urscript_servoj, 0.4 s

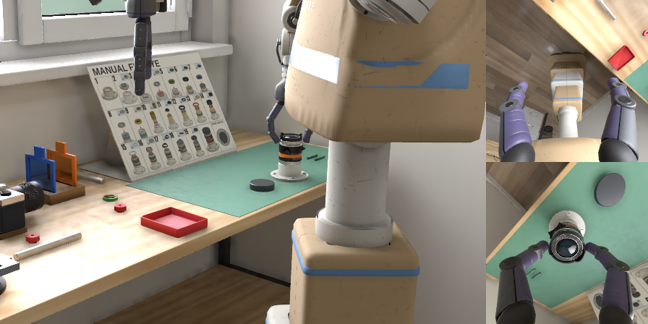R joints 27 109 -102 90 -16 16 75, 29 -673 102, 0 1 -100, 99 11 0, 59, tips 0 -38 146, 0 38 147. L joints 124 -13 -104 78 -74 36 -87, 347 -13 351, 0 0 -100, 0 -100 0, 126, tips 0 75 146, 0 -74 147. Torso joints 574. Base. Camera 260 1179 546, -6 -96 -26, -100 5 3
servoj([0.4786, 1.8968, -1.7750, 1.5790, -0.2872, 0.2870, 1.3098]) # right
rq_move(135) # right
set_thumb([0.000, -0.038, 0.146]) # right
set_index([0.000, 0.038, 0.147]) # right
servoj([2.1576, -0.2340, -1.8224, 1.3669, -1.2967, 0.6280, -1.5243]) # left
rq_move(0) # left
set_thumb([0.000, 0.075, 0.146]) # left
set_index([0.000, -0.074, 0.147]) # left
set_torso([0.574])
set_base([0.000, 0.000, 0.0000])

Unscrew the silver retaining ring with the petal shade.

servoj([0.6475, 1.9101, -1.8591, 1.5731, -0.3736, 0.2735, 2.1237]) # right
rq_move(139) # right
set_thumb([0.000, -0.036, 0.146]) # right
set_index([0.000, 0.035, 0.147]) # right
